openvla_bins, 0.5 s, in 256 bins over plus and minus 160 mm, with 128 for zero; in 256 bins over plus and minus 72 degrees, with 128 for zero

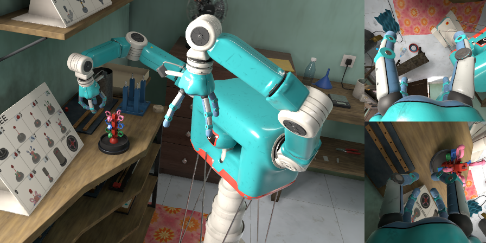R -355 -62 1420, 6 69 72, 13 71 -69, 37, tips 0 -26 124, 25 0 123, 0 25 123, -25 0 124. L 25 -10 869, -10 86 50, -51 -48 72, 126, tips 0 73 123, 73 0 123, 0 -73 123, -73 0 123. Base. Camera 1679, 10 -86 -49

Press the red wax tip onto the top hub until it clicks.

64 119 205 118 159 170 75 128 128 128 128 128 128 128 128 128 128 128 128 128 128 128 128 128 128 255 128 128 128 128 128 128 128 128 128 128 128 128 128 128 128
